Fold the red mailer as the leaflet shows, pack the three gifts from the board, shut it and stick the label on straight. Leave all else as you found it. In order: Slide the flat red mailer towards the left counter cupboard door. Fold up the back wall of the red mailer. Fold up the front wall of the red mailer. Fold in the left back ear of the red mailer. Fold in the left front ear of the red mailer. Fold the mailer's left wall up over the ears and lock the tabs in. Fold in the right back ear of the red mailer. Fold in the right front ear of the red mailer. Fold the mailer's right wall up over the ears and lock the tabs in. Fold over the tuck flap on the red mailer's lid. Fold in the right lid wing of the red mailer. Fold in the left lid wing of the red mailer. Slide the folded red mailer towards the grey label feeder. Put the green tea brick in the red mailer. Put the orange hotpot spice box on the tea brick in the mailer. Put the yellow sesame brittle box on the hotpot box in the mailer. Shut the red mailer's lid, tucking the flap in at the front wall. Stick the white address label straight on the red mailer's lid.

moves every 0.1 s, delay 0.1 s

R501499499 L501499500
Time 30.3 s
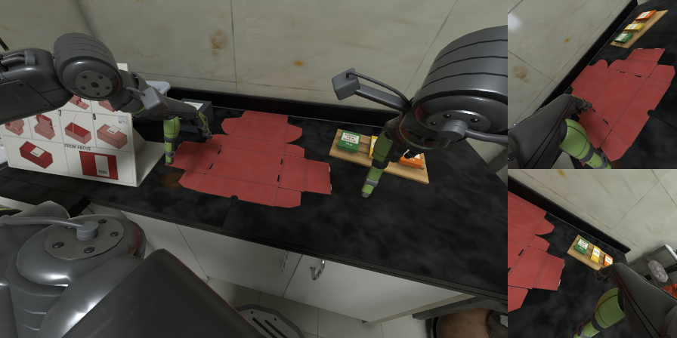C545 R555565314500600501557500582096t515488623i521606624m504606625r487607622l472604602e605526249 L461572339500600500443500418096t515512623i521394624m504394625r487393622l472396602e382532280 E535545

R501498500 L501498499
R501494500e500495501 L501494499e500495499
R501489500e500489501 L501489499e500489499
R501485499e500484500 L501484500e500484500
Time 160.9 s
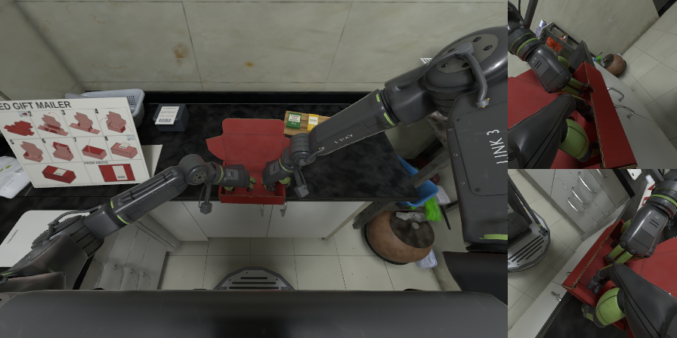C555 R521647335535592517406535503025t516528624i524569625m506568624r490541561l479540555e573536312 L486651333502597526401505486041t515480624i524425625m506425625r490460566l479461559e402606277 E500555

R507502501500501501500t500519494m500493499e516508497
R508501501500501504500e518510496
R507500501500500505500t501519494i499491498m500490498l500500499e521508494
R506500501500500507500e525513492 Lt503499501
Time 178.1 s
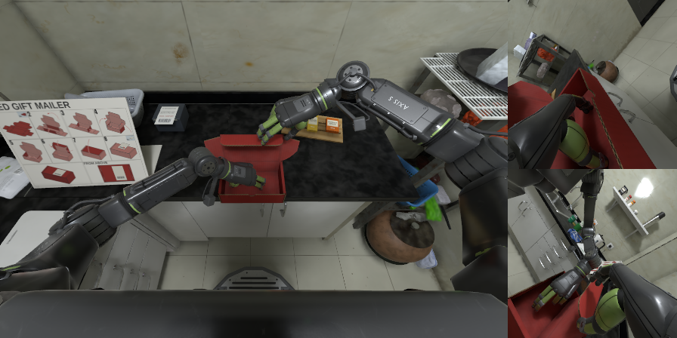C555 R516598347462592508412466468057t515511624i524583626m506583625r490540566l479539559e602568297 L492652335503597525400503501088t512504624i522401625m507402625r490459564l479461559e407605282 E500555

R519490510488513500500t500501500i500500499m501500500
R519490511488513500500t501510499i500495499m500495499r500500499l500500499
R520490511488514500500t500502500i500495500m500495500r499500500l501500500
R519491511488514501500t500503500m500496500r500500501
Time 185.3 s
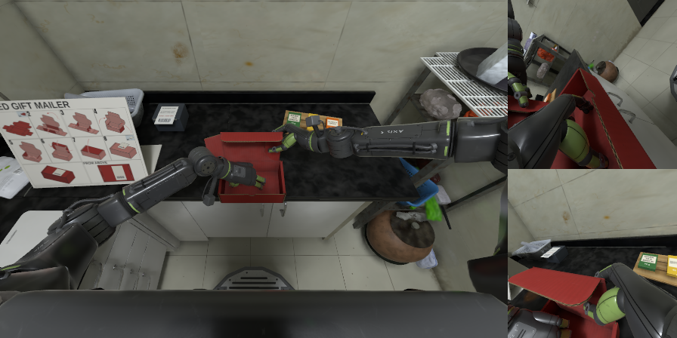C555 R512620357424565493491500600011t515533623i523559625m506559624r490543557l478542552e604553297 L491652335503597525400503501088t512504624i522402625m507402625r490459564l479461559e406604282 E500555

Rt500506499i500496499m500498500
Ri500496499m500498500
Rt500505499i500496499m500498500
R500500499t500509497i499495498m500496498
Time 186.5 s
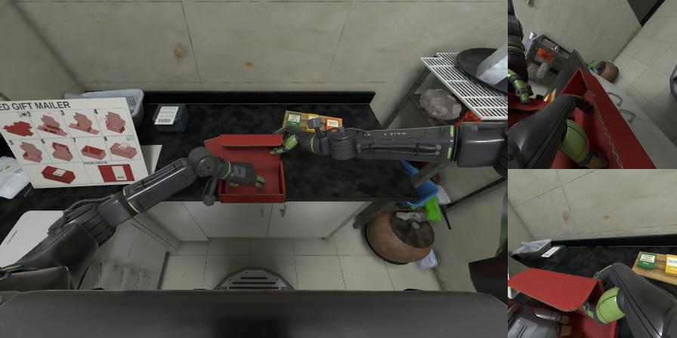C555 R514620355424565493491500600013t515532624i524560625m507559624r490543556l478542551e607554295 L492652335503597525400503501088t512504624i522401625m507402625r490459564l479461559e407604282 E500555

R501500497t500493500i500508499m499509500r501497504l501498503
R502499498t500491500i500508500m499509501r500498506l501497504
R503499498t500493501i500504501m500504501l501498503
R504499498t500492501i500504501m500504501l501499503
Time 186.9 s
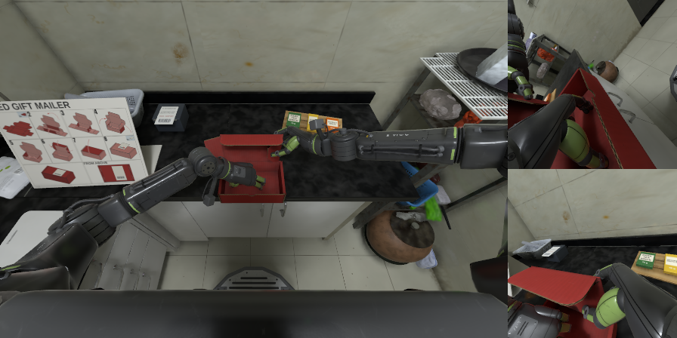C555 R515620355424565493491500600031t514523624i524569625m506569625r490540561l478539555e608554294 L491652335503597525400503501088t512504624i522401625m507402625r490459564l479461559e406604282 E500555

R505500498t501495500r500500502
R505499499t501494500i500504500m500504500r500500502l500500502
R504499499r500500502
R504499498t501496500i500504500m500504500r500500502l500500501
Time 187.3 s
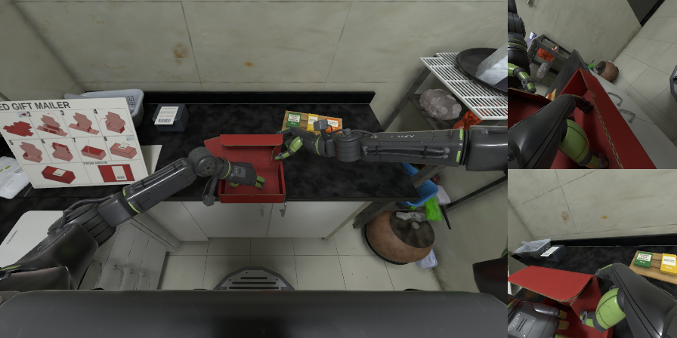C555 R517620354424565493491500600043t515515624i524573626m506573625r490540564l479538558e609554292 L491652335503597525400503501088t512504624i522402625m507402625r490459564l479461559e406604282 E500555

R505500498r500500502l501500501
R506500499t501496499i500504500m500504500l501501501
R507499501t500500499
R508499502t499500500i500504500m500504500
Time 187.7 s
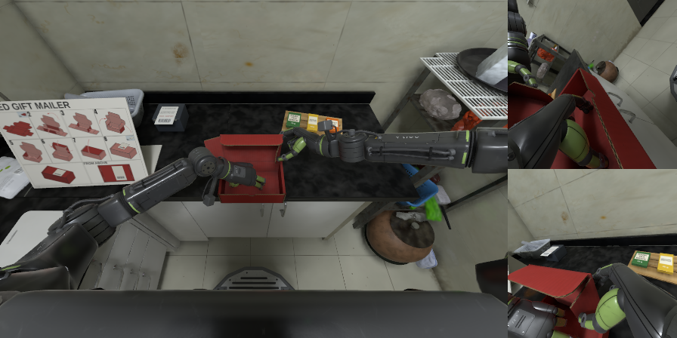C555 R520620353424565493491500600051t515511624i524577626m506577625r490540566l479539559e611554291 L491652335503597525400503501088t512504624i522401625m507402625r490459564l479461559e406604282 E500555

R509499502t500501501
R509500502t500498501i500504500m500504500
R509500502t500499500
R515499499
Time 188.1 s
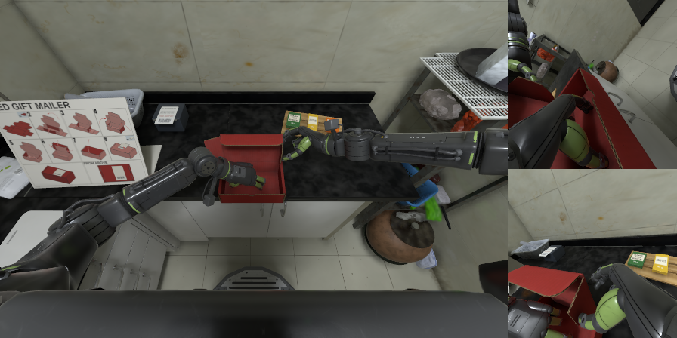C555 R524620354424565493491500600056t515511625i524582626m506582625r490540566l479539559e612553289 L491652335503597525400503501088t512504624i522402625m507402625r490459564l479461559e406604282 E500555

R528497494
R530497492500500501500
R517498495
R504499498500500500500
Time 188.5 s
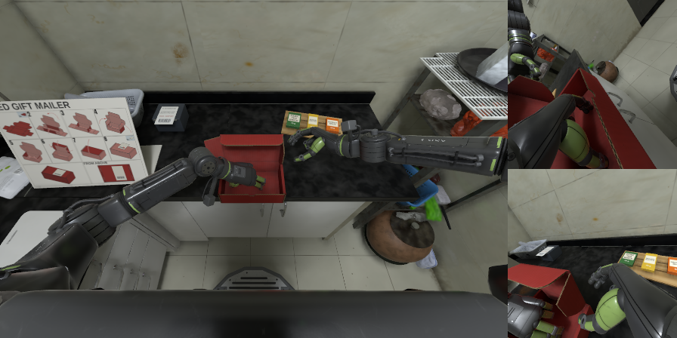C555 R534620352424564493491500600057t515510624i524583625m506583625r490540566l479539559e618553282 L491652336503597525400503501088t512504624i522402625m507402625r490459564l479461559e406604282 E500555

R498500500
hold
R498500495502498498500t500490500i500510500m500511500 L496502498
R497501484507494494500t500484500i500516500m500516500 L496483498
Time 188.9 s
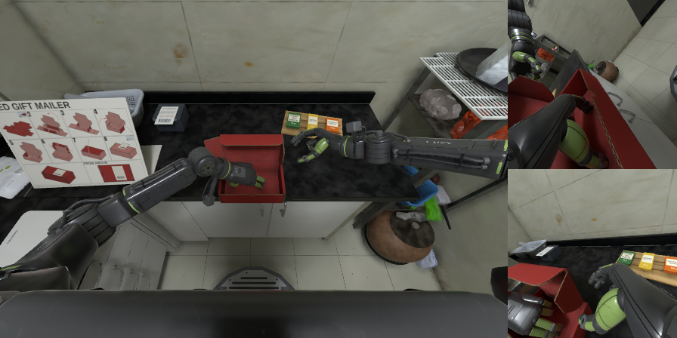C555 R535620352424565493491500600058t515510624i524583626m506583625r490540566l479539559e618552282 L491652335503597525400503501087t512504624i522401625m507402625r490459564l479461559e406604282 E500555

R495501474511490491500 L497464496t503490502i501506502m500507500
R494501468513488491500 L496454490t502474501i499513502m499515499r500500498l500500498
R494501467513487492500 L491459484t500498500i500503500m500503500r500501502l500500501
R495502468513487493500 L483466483t500497499i500506499m500509500
